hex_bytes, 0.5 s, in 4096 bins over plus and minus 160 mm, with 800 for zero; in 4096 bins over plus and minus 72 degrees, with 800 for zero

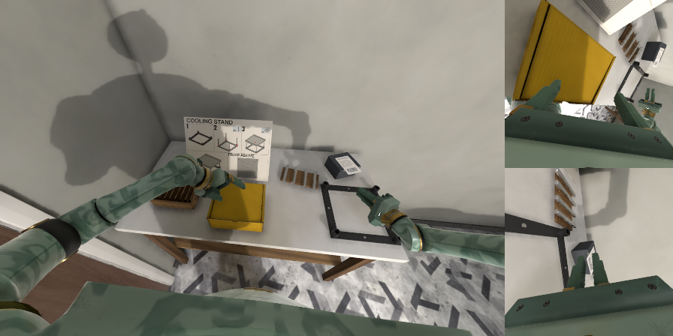R 433 568 368, -27 26 93, -7 -97 25, 14. L -80 523 342, 54 82 18, 82 -57 12, 100. Base. Head 6 49. Camera 702, 0 75 66, 100 0 0

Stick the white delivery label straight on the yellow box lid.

800800800800800800DF4800800800800800800184AE658A7FD800800
